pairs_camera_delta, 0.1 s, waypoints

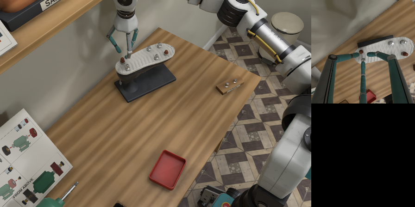R -120 -203 1175, -10 49 87, 98 22 -1, 29, tips 0 -21 200, 18 10 200, -18 11 200. Base. Camera 1071, 3 -58 -81

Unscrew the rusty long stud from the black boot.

position x=-13 y=+1 z=+3 rotation rx=-6.3 ry=+11.3 rz=+10.7 thumb thumb_x=+0 thumb_y=+0 thumb_z=+0 index index_x=+0 index_y=+1 index_z=+0 middle middle_x=+0 middle_y=+0 middle_z=+0 | base forward=+0 left=+0 turn_left=+0.0
